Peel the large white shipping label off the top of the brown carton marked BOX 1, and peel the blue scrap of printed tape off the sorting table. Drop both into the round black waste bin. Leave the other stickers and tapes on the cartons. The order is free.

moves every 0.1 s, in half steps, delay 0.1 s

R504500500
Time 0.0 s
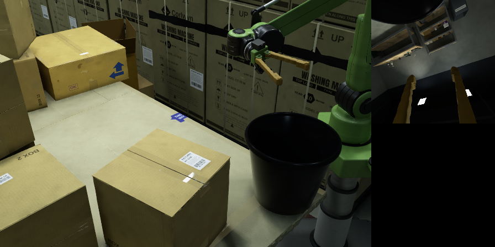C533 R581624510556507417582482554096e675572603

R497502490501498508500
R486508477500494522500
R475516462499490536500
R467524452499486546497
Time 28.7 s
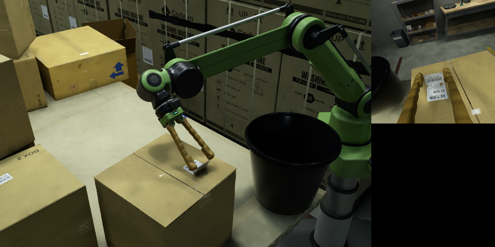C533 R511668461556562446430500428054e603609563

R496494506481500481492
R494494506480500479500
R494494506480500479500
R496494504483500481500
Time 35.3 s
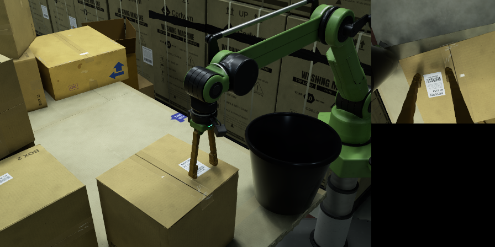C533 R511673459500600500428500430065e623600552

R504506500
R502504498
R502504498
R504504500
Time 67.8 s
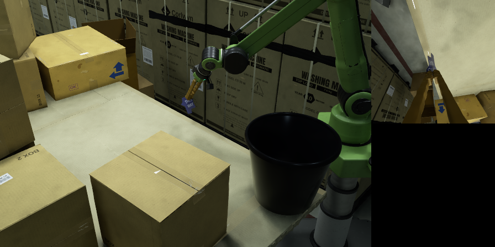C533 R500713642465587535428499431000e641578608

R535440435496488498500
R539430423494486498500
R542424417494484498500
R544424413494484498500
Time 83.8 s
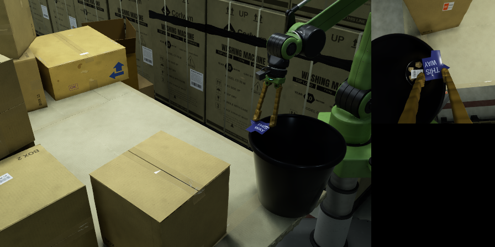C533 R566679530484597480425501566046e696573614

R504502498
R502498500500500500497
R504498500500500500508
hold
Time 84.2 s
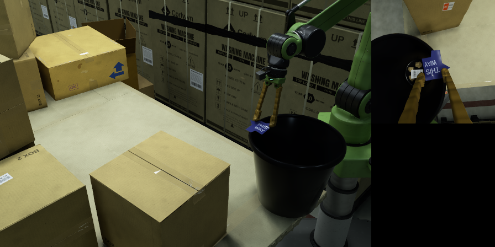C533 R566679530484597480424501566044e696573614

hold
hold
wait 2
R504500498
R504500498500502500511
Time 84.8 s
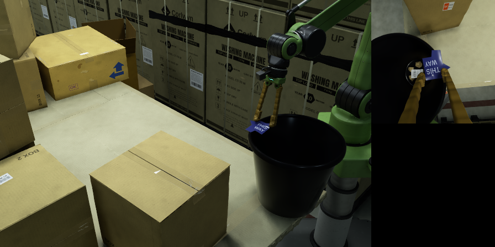C533 R566679530484597480424501566044e696573614

R508500495
R511500491500500500521
R511500491
R511500491500500500520
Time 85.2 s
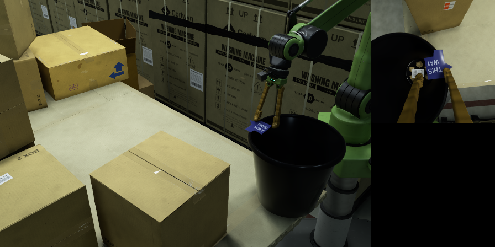C533 R567679529483597480425501566060e696573614

R511500491
R513500491500500500512
R513500491
R513500491500500500515
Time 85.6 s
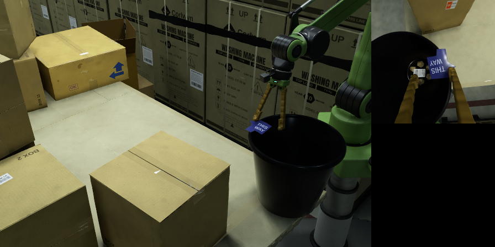C533 R569679527483597480425501566084e696573615

R513500491
R511500491
R508498493
hold
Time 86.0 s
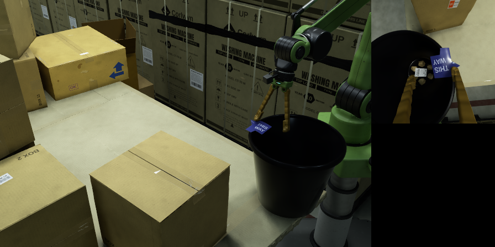C533 R571680526483597480425500566096e697573616

hold
hold
R506490498
R510482495
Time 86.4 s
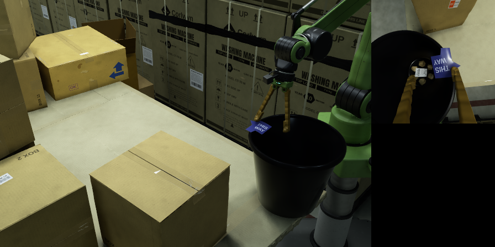C533 R571680525483597480425501566096e696573616

R517476489
R523474482
R525476480
R523482482
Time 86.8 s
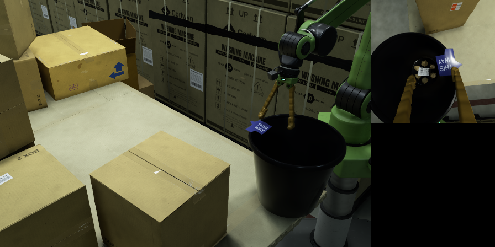C533 R575675523483597480425500566096e698573618

R513490489
hold
hold
hold
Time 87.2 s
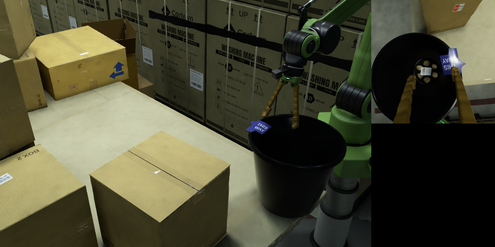C533 R576673521483597480425501566096e699573619

R499506488
R494516478
R492520473
R494516476
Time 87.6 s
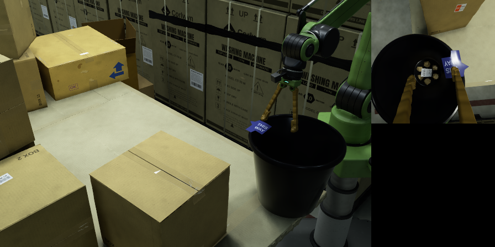C533 R575676518483597480425501566096e696573617

R497508486
R502502494
hold
hold
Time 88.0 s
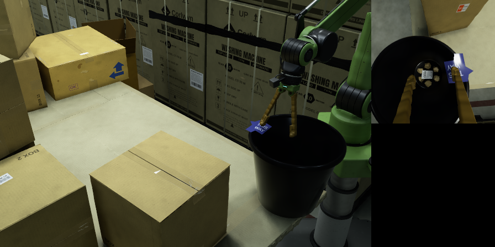C533 R574678515483597480425501566096e693572615

hold
R502502500
R502508500
R502510500
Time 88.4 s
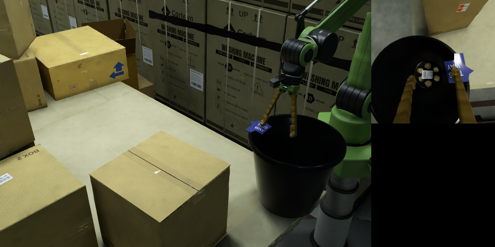C533 R574678515483597480425501566096e693572615

R504508500
R504508498
R504508498
R504510500
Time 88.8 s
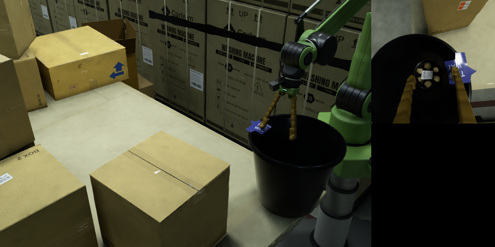C533 R574681515483597480425501566096e692572614

R504510500
R502508500
R502498500
R504496498
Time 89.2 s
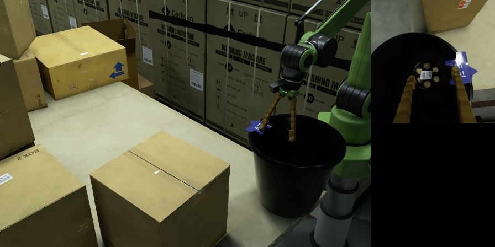C533 R574682516483597481425500566096e692572614

hold
hold
hold
hold
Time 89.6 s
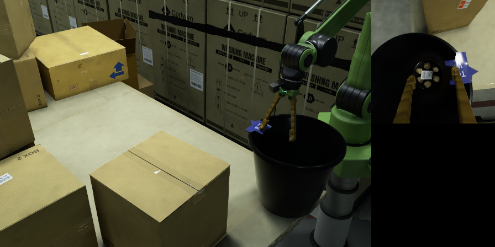C533 R574682515483597480425500566096e692572614

R504500498
R502506498
R502510498500500498500
R504514496
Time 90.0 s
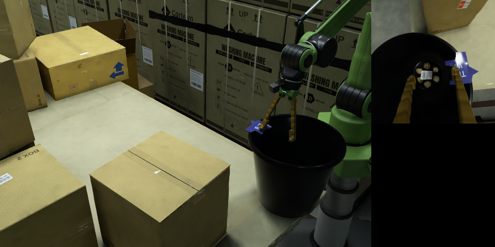C533 R574682515483597481425500566096e692572613

R504516496
R504498498498500498500
hold
hold
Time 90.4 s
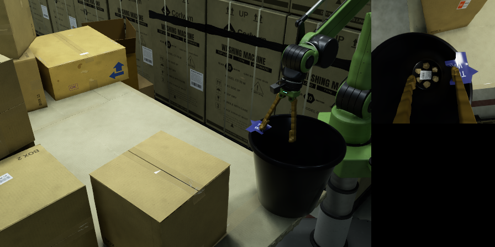C533 R574682515482597482425498566096e691572614

hold
hold
hold
R506500496496500496500
R510500493
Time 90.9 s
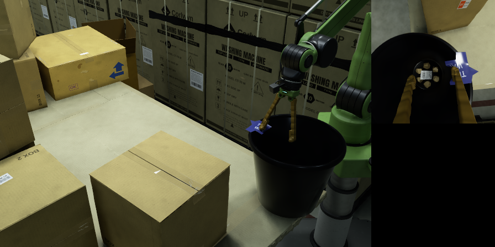C533 R574682515483597481425499566096e691572613

R512502493496498496500
R513506491
R512504493
R510506495
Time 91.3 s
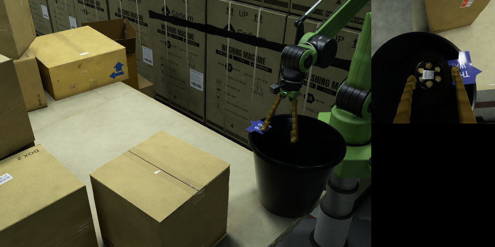C533 R576683514485597479424502565096e691572613

R508508497
R508508497
R508508495
R506508498
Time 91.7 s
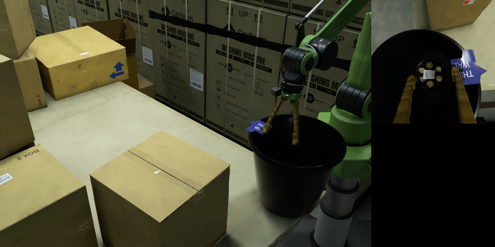C533 R577685513485597479424503565096e691572613

R504508498
R504508498
R504510500
R504510500
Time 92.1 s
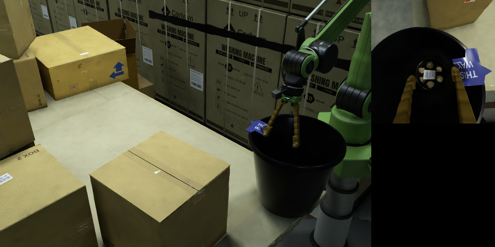C533 R577687513485597479424503565096e690572612

R504508500
R502508500
R502510500
R502510500
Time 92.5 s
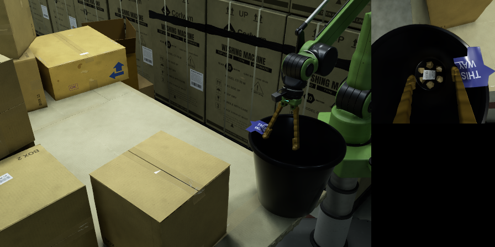C533 R577690513485597479424503565096e689572612

R502510500
R502508500
hold
hold
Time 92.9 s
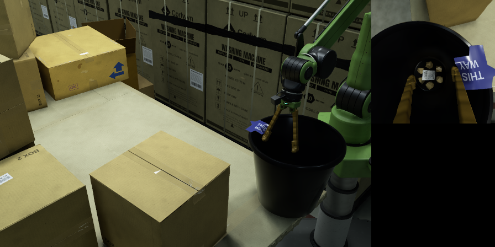C533 R577692513485597479424503565096e688572611

hold
hold
hold
R512492493500500502487
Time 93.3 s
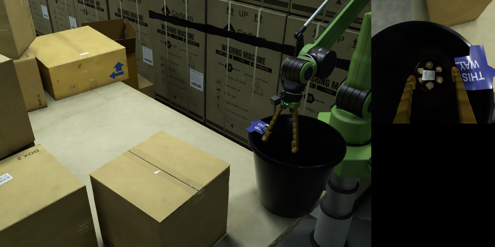C533 R577693513485597479424503565096e688572611

R521484486498498504477
R521476486495492514500
R515472489492488525470
R512466493490486527500
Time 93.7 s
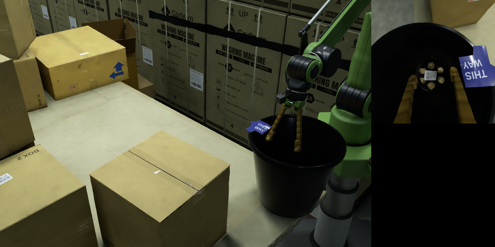C533 R580690511481595477423500563085e691572614

R510462493490484529476
R506460496490484529500
R506458500490484529483
R504458502490484529500
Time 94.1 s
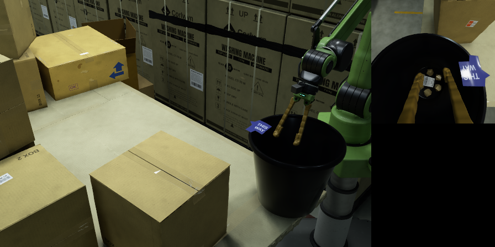C533 R581682510465588467417487554052e701575625

R500458504488484529487
R498456506488484529500
R497458510490484529500
R495462514490484529500
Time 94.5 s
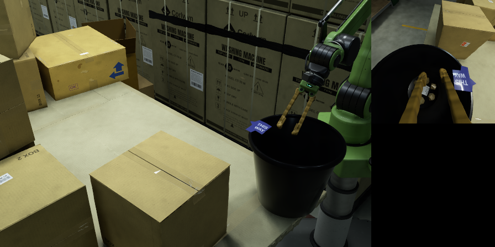C533 R580673511452576455415473545035e711579635

R493466517490484529500
R491470519490484529500
R488476523488486529500
R484482527488486529500
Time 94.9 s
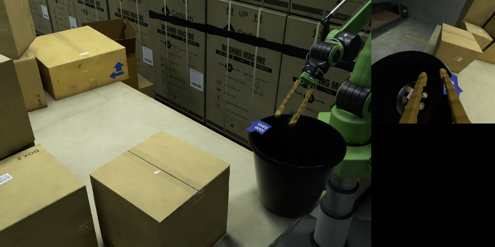C533 R578665515444561444417458537035e721583639

R484488531490486529500
R484494529492488525500
R488498525495490520500
R495500512497494512500
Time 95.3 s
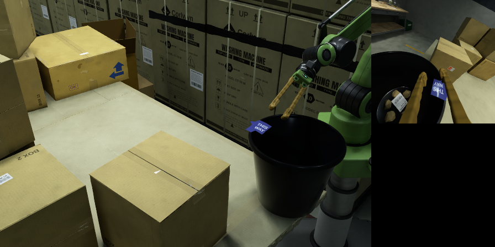C533 R574663522440544433423445532035e729585635

R502498502
hold
hold
hold
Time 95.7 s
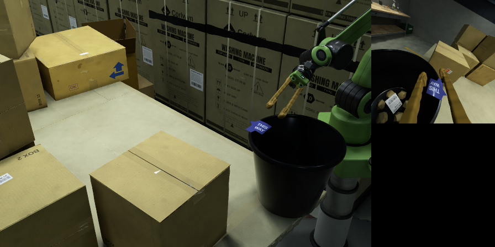C533 R573663524440540431425442531035e730585632

hold
hold
R506496498
hold
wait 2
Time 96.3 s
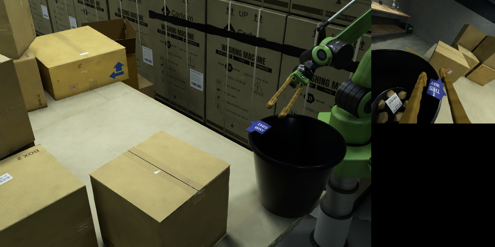C533 R573663523440540431425442531035e730585632

R500512500500500500508
R496530500500500502500
R496544500498500502500
R500550502498500502500
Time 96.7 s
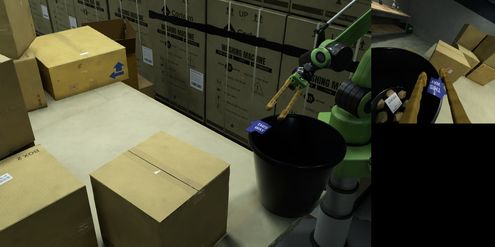C533 R572667523440540431425441531036e728583630

R500548502498500504500
R498544500498500504500
R496532504
R495518508500500500500
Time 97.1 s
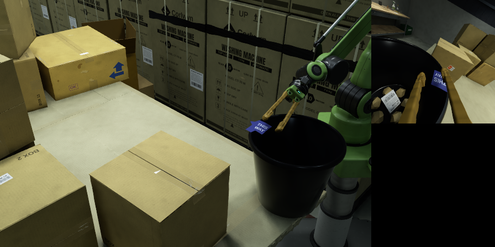C533 R571678524439536430427440533043e717578624

R491506511
R487498513
R489496511
R493494509
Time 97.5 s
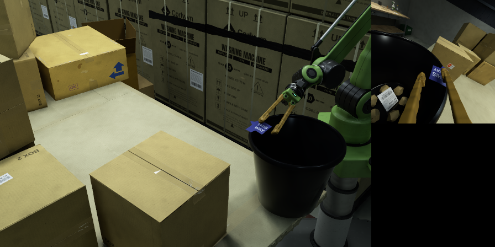C533 R568681526439536429427440533043e713576619

hold
R502496500
R504496500
hold
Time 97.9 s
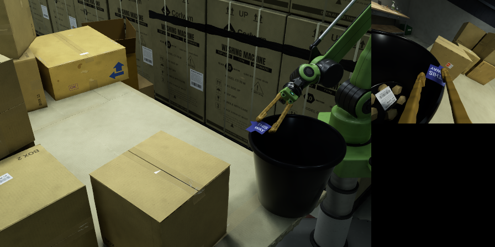C533 R567680528439536430427440533043e712576619

hold
hold
R502490498498500504497
R500484500494500506489
R500484500493500509500
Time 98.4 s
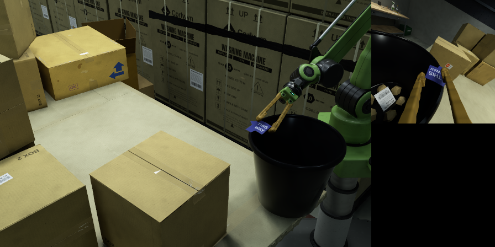C533 R567679528438534429428439533041e713576619

R502486500493500511483
R504488498493500509500
R506490498493500509485
R506494500493500509500
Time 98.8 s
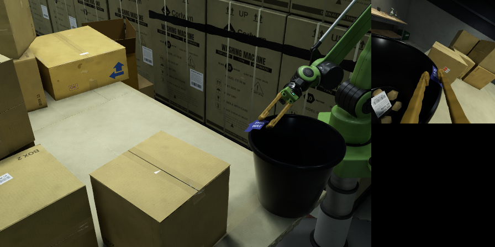C533 R566677528437526427432437537019e711576617

R506498500494500506483
R508500497496500504500
R508502495
R508502495
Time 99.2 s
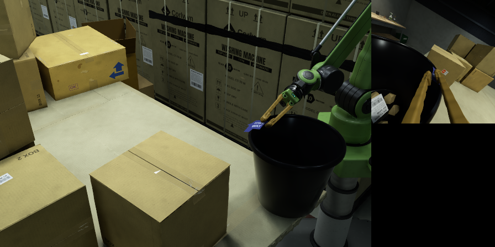C533 R567677528435520427435435539007e707575616

R508502495500498500500
hold
hold
hold
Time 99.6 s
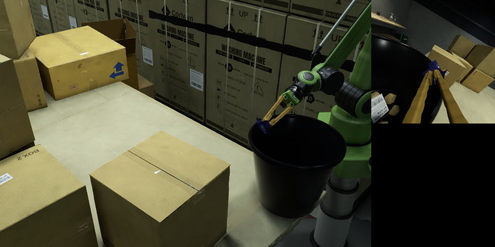C533 R567678527436520426435435539000e706574615

R504496500
hold
hold
R502496500
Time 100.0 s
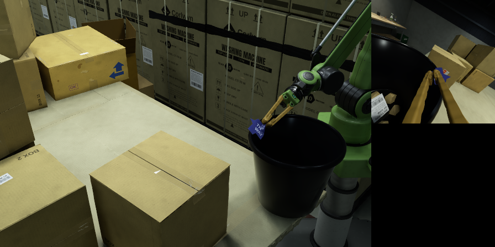C533 R568678527436520426435435539000e706574615

hold
hold
hold
R502488500
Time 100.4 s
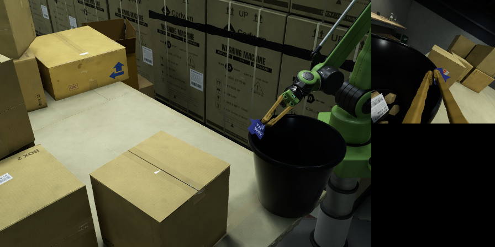C533 R567678527436520426435435539000e706574615

R502480502
R502476504
R500474504
R498472502
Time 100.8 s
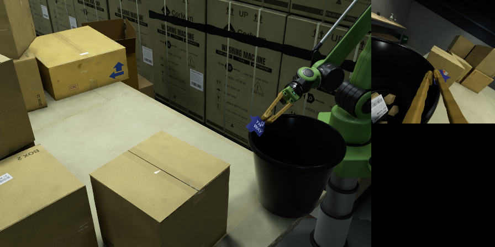C533 R567674528436521426435435539000e710575617

R498472502
R500474502
R500476500
R502480500
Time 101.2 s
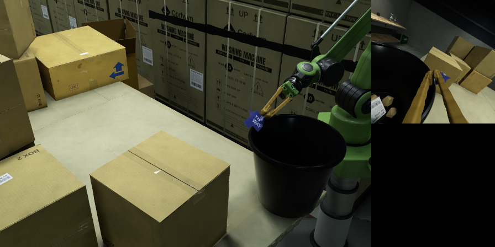C533 R566669529436521426435435539000e716577619

R504486500
R504490500
hold
hold
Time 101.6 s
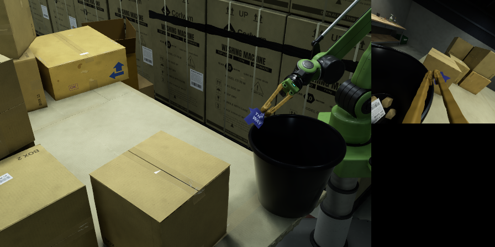C533 R566667529436520426435435539000e719578620

hold
R510494493506502496500
R517494487513502491500
R527492484519502487500
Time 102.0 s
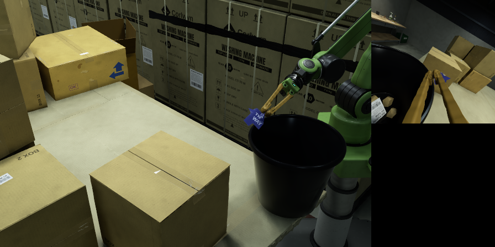C533 R566667528436524427434435537000e721579621

R531494482523504482500
R533496482527504480500
R533498486529502480500
R529502488529502480500
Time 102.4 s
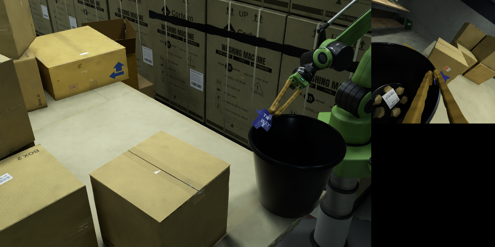C533 R573666524439545435426439527000e729584632

R529508490529504480500
R529510490529504480500
R527514492528504478500
R526518496528504478500
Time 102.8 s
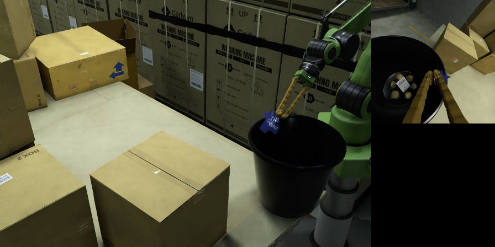C533 R578668523445566449418446517000e726585639

R526520496528504478500
R524526498528504478500
R522530498531504480500
R520534501531504480500
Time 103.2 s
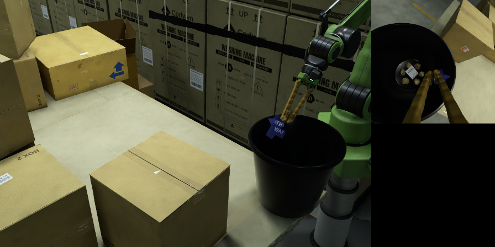C533 R582674522456583467410456510000e717581638

R518538503528504478500
R516542503528504478500
R514546501528504478500
R510550501521504484500
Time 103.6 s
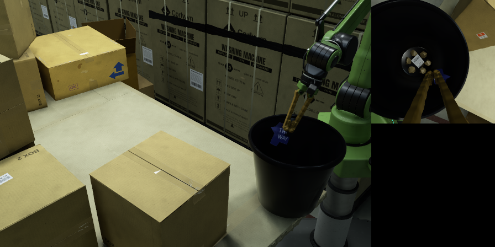C533 R585683523469594487405469504000e704576629

R506550500511502491540
R506530502504500498540
R506508500500500500540
R504498500500500500540
